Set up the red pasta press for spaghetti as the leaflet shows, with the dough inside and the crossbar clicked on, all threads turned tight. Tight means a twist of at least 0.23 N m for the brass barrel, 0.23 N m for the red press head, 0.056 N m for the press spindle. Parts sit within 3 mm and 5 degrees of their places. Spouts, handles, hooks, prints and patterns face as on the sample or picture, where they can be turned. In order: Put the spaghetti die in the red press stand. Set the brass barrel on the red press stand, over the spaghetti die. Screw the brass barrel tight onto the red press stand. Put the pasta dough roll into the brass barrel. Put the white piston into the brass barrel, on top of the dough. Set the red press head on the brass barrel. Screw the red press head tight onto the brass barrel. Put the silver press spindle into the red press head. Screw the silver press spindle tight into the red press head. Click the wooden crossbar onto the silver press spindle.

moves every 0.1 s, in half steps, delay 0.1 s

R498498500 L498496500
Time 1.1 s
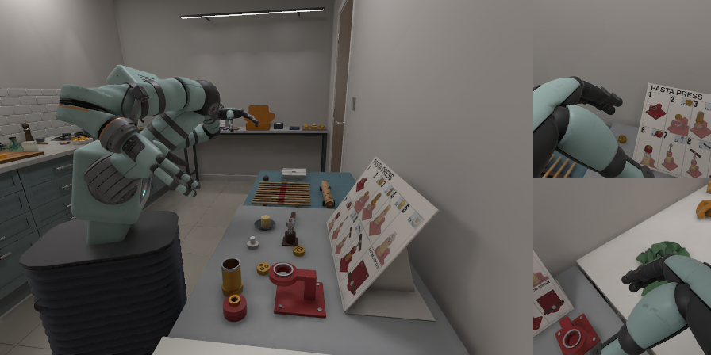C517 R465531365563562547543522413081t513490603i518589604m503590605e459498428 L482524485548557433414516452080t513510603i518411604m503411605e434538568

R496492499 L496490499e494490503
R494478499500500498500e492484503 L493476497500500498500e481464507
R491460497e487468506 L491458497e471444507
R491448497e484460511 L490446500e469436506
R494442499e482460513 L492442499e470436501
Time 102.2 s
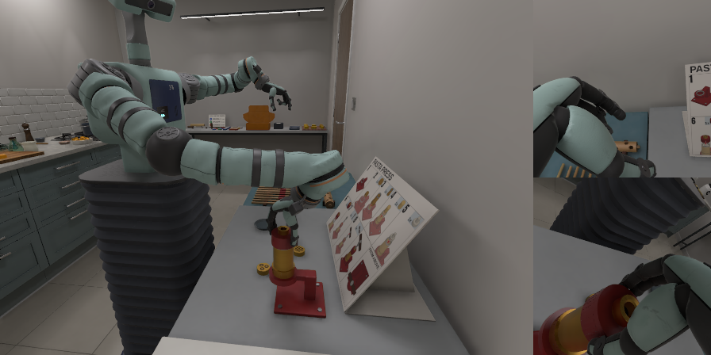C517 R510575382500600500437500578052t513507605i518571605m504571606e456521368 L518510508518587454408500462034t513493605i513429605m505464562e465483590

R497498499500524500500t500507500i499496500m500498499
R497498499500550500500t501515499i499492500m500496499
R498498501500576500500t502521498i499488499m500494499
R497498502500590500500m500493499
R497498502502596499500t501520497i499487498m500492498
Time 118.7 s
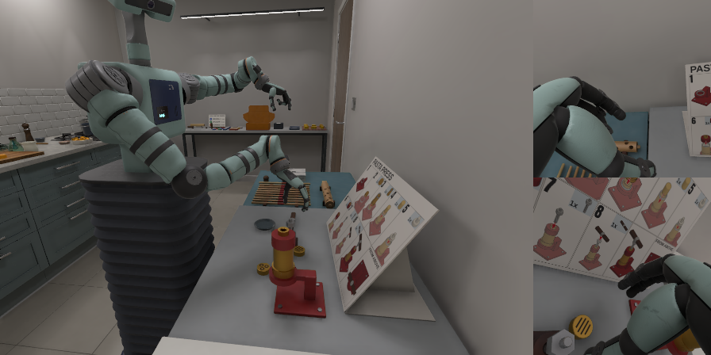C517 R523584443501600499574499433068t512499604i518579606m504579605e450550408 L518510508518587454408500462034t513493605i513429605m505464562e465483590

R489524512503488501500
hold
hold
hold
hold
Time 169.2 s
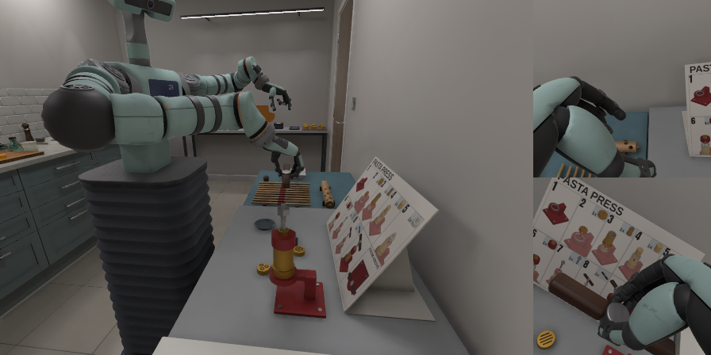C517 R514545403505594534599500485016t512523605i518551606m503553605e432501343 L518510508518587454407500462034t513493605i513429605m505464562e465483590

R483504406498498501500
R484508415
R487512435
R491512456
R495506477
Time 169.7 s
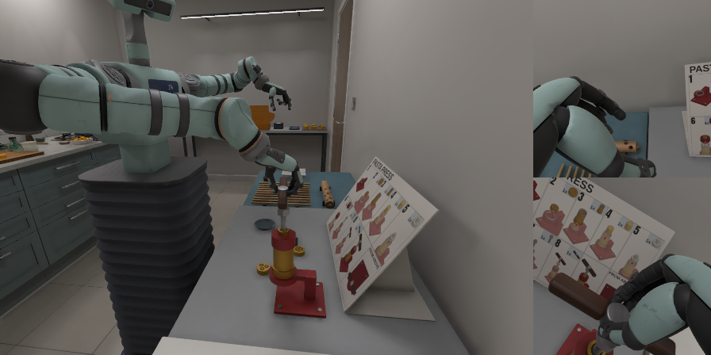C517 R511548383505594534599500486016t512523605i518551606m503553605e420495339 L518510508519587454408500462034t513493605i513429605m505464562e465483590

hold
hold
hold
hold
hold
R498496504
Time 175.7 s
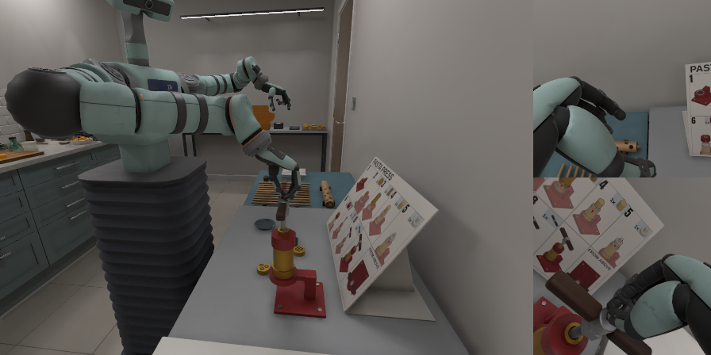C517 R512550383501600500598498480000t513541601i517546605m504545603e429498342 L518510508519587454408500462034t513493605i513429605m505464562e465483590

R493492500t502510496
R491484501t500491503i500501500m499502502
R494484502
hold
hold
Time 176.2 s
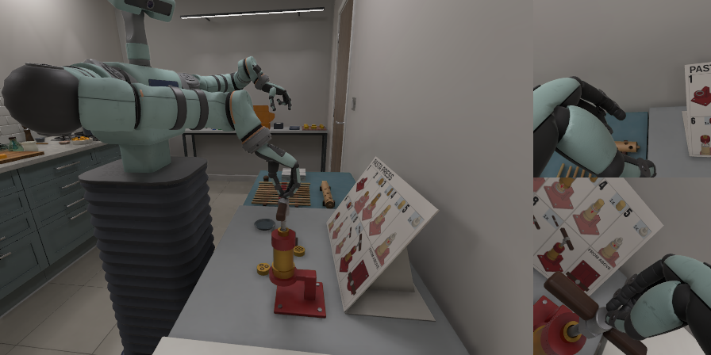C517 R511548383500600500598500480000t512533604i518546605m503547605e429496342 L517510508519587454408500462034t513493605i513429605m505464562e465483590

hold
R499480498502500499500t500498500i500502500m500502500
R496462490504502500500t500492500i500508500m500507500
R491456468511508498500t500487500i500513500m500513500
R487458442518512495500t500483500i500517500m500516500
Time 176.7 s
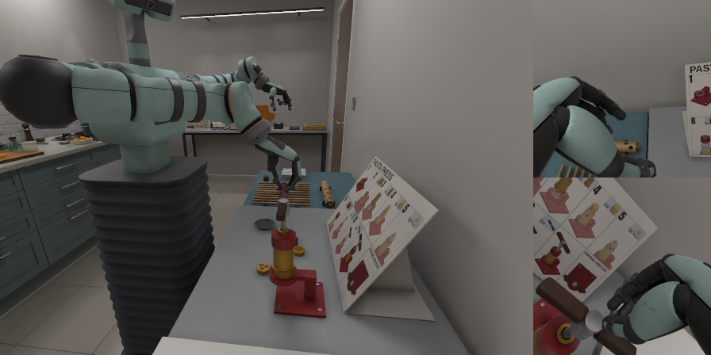C517 R510542380501600504597500478014t512526604i518552605m503553605e425492340 L518510508518587454407500462034t513493605i513429605m505464562e465483590

R486460421525512494500t500482500i500518500m500517500 L496496500
R487466411525512494500t500481500i500519500m500518500
R484472408523514492500t500481500i500519500m500519500
R484476408525514491500t501482500i500518500m500519500
R485480405525514491500t501485499i500514499m500515500
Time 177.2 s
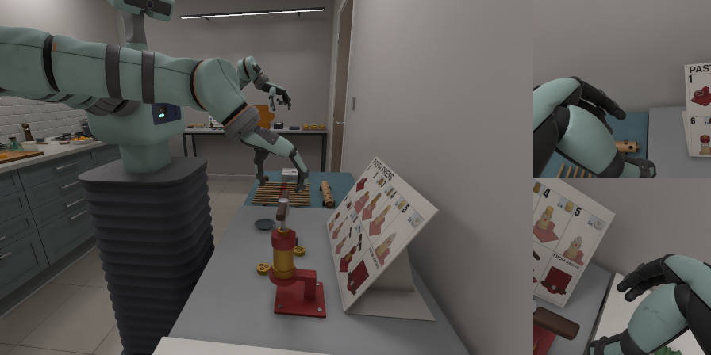C517 R507533357509596527594500466069t512499605i518582605m503580606e409481338 L518510508519587454407500462034t513493605i513429605m505464562e465483590

R484482408522516491500
R484484415520514490500
R485488424518512491500
R489492441515510493500
R493492459510506494500
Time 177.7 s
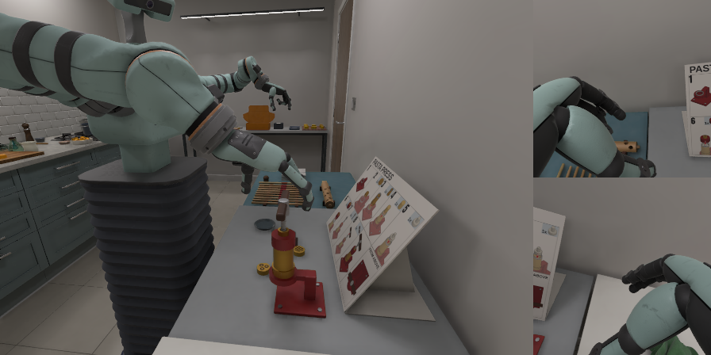C517 R504530335521588543589500455081t513490603i518589604m503589606e403477338 L518510508519587454407500462034t513493605i513429605m505464562e465483590

R494496480t500499500
hold
hold
R498496504
hold
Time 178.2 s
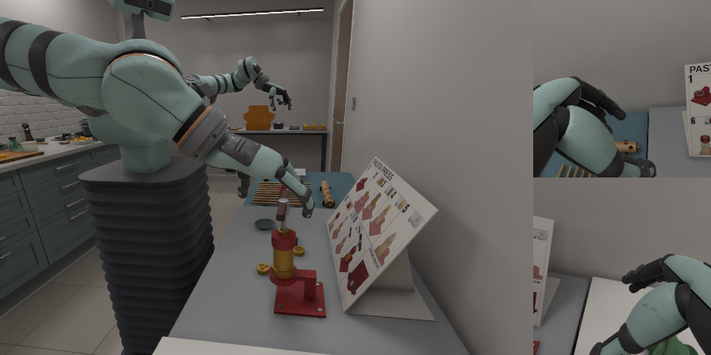C517 R504530332523587544589500454081t513489603i518589604m503589606e402478338 L518510508519587454408500462034t513493605i513429605m505464562e465483590

hold
hold
hold
hold
hold
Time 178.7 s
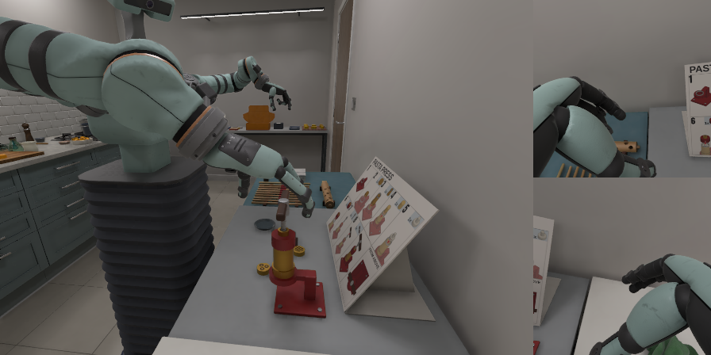C517 R504530332523587544589500454081t513489603i518589604m503589606e402478338 L518510508519587454408500462034t513493605i513429605m505464562e465483590

hold
hold
hold
hold
hold
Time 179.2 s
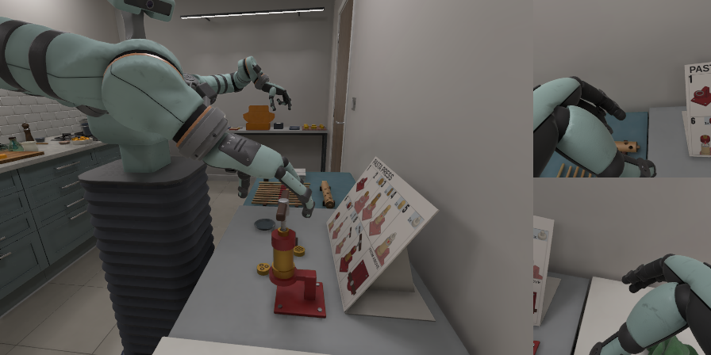C517 R504530332523587544589500454081t513489603i518589604m503589606e402478338 L518510508519587454408500462034t513493605i513429605m505464562e465483590

done
